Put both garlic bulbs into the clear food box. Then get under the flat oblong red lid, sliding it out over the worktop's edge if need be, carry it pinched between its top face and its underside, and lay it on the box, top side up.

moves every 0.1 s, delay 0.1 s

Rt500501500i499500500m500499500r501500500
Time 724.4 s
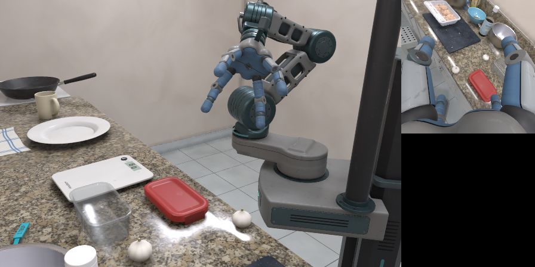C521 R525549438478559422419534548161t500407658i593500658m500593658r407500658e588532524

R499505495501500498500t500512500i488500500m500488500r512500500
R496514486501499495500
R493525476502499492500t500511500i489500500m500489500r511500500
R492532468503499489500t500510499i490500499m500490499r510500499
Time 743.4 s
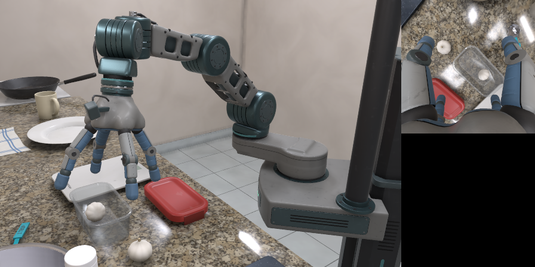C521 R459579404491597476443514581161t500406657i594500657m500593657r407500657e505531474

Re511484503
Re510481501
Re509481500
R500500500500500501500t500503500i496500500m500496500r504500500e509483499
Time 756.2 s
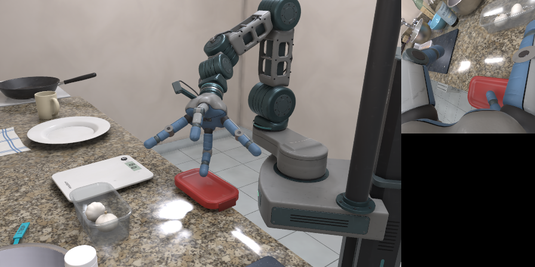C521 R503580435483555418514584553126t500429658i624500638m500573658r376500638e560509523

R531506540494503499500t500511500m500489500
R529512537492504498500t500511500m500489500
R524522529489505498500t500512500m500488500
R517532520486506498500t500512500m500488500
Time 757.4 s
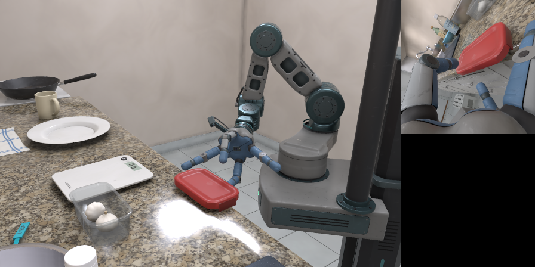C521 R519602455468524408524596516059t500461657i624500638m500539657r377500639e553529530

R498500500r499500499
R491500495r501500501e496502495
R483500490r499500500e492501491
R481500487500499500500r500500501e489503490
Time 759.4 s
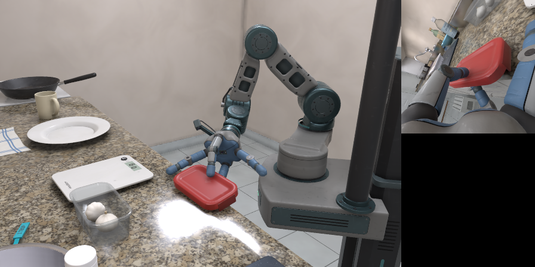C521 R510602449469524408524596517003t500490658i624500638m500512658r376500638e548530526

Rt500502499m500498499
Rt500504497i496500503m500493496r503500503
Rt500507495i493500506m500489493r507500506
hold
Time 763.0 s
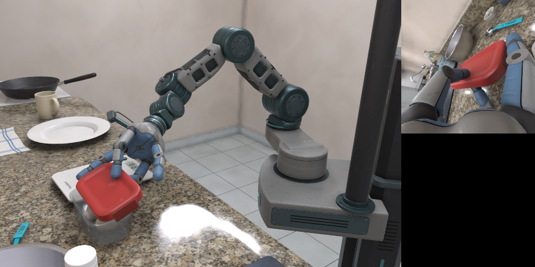C521 R459586418467527409530594517000t500493657i600500655m500510657r402500656e525530509

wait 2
Rt500505497m500492495
Rt500502499i499500500m500497499
Rt500499500i501500500m500501500
Rt500497500i500500501m500503500
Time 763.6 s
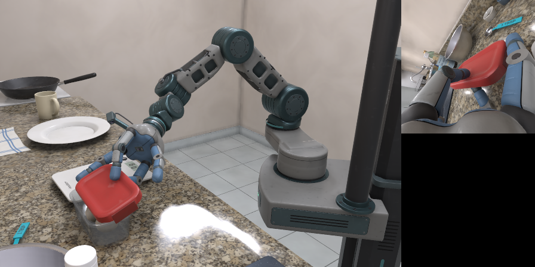C521 R459586418467527409530594517000t500493657i600500654m500510657r402500656e525530509

Rt500495500i499500500m500505500
Rt500490500i510500493m500508500r487500493
Rt500492500i511500493r482500489
Rt500495500i516500489r482500489
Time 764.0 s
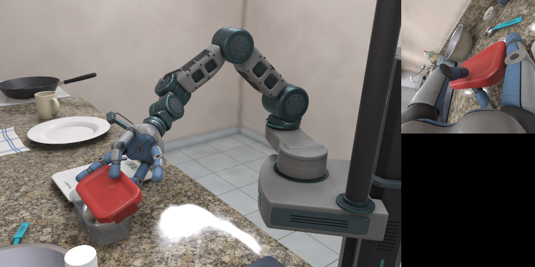C521 R459586418467527409530594517009t500487657i602500654m500515657r401500655e525530509

Rt500494500i515500489m500506500r484500489
R502501502r489500492
R503503503t500493500i507500494m500507500r493500494
R503505503t500494500i504500496m500506500
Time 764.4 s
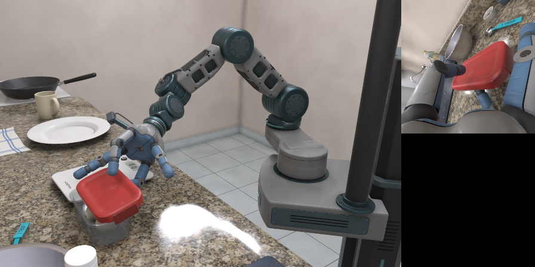C521 R459586418467527409530594517026t500478657i620500641m500523657r379500641e526530509

R501507501t500493500i503500498m500507500r498500498
R499507499t500493500m500508500
R497506498t500494500m500507500
R496506497t500493500m500508500
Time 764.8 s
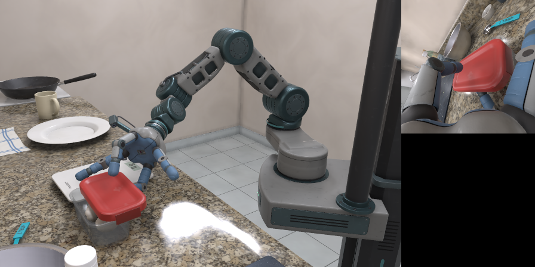C521 R460589418467527409530594517042t500470657i624500638m500531657r376500639e524531509

R496507497t500493500m500507500
R497508498t500492500m500508500
R498508499
R499505500m500503500
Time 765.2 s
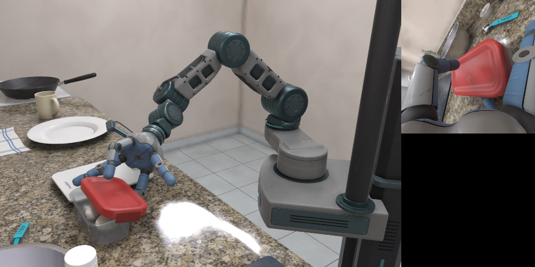C521 R458592417467527409530594517057t500463657i624500638m500538657r376500638e522533508

Rm500500501
Rm500499500
hold
R501500501
R509500506
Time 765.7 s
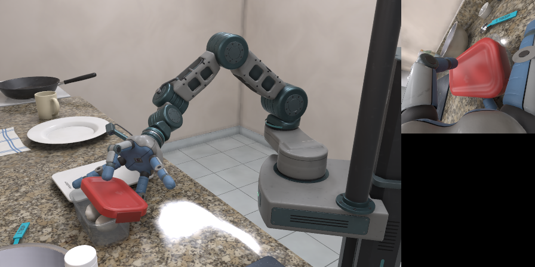C521 R458593417467527409530594517062t500459657i624500638m500540657r376500638e522534508

R518499512
R522496513
R519492510501499501500
R510490502501498501500
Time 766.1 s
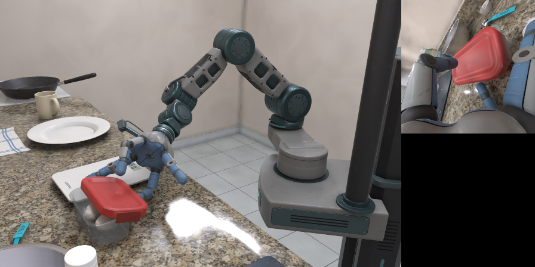C521 R465592422467527410530594517062t500459657i624500638m500540657r376500638e526531510

R500489495
R492491492501499500500
R490492492
R489495493
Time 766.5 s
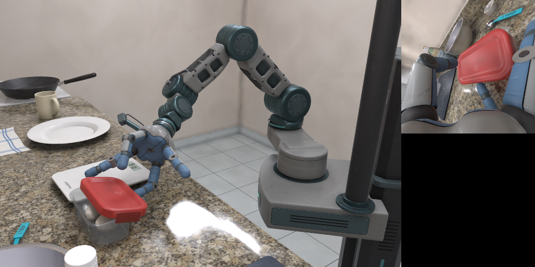C521 R465588420468528409528594519062t500459657i624500638m500540657r376500638e528528511

R489497493
R488499493e494507496
R489499493
R494499496
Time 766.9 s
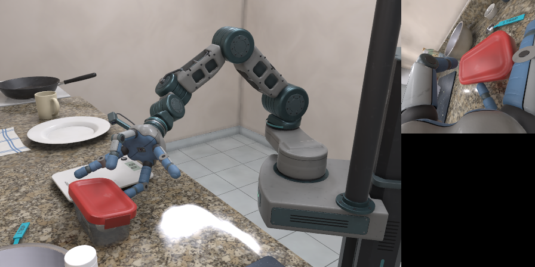C521 R460587417469528409528594519062t500459657i624500638m500540657r376500638e526530509

hold
hold
R500500500
hold
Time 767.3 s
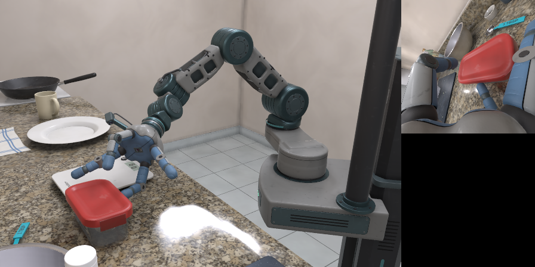C521 R459586416468528409528594519062t500459657i624500638m500540657r376500638e525530508

R501500501
R509498506
R517494511t500494500m500507500
R523483516500498500500t500482500m500519500
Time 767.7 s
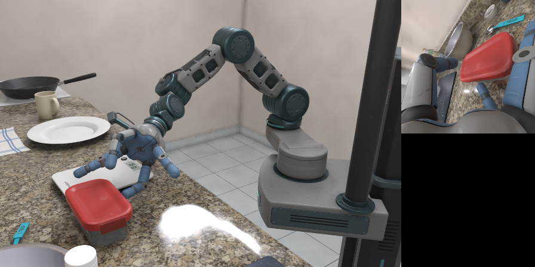C521 R461586418468528409528594519062t500459657i624500638m500540657r376500638e526530509

R525473518500496500500t500482500
R525467518500495500500
R524467516500495500500m500506500
R519473512500495500500
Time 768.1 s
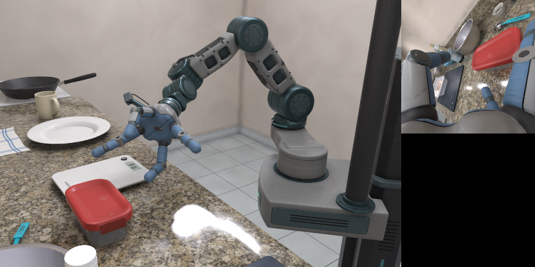C521 R473573426473528408527594521098t500441657i624500638m500558657r376500638e539521516

R512480509
R506490505500498499500
hold
hold
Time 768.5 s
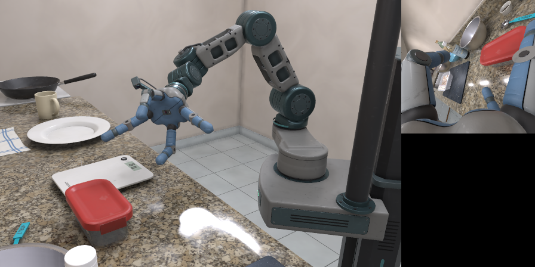C521 R476568428476528407527594521099t500441657i624500638m500559657r376500638e542519518

hold
hold
hold
hold
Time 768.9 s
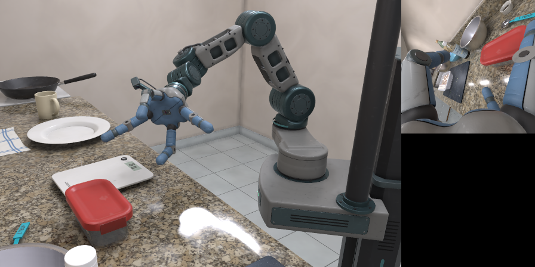C521 R476568428476528407527594521099t500441657i624500638m500559657r376500638e542519518

hold
hold
hold
hold
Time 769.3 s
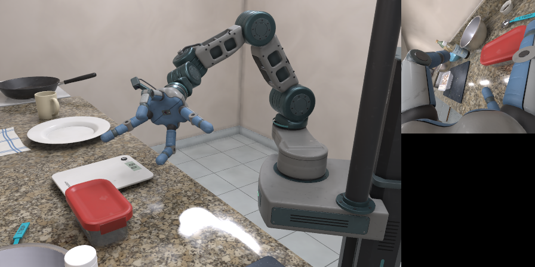C521 R476568428476528407527594521099t500441657i624500638m500559657r376500638e542519518

done
